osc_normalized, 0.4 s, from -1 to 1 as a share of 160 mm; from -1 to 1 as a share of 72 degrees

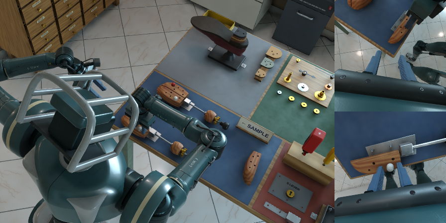R 382 47 51, 2 1 -100, -5 -100 -1, 32. L 377 230 146, 22 -53 -82, -92 -38 0, 42. Base. Camera -263 -386 1308, 51 25 -82, 54 -84 8

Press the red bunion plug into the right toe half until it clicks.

[0.082, -0.141, 0.152, 0.000, 0.000, -0.064, 0.42, 0.000, 0.000, 0.000, 0.000, 0.000, 0.000, 0.24, 0.000, 0.000, 0.000]
